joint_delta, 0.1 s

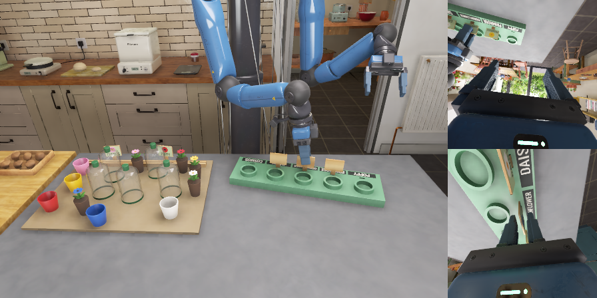R joints -24 12 95 6 -97 -31, 497 -3 963, 12 17 -98, -84 55 -1, 23. L joints 32 -2 135 42 -101 -42, 462 283 1141, 64 -37 -67, 50 87 0, 94. Torso joints 804. Base. Camera 1232 -470 1487, -84 22 -50, 27 96 -4

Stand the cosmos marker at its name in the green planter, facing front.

R500501502500497500500 B500500500
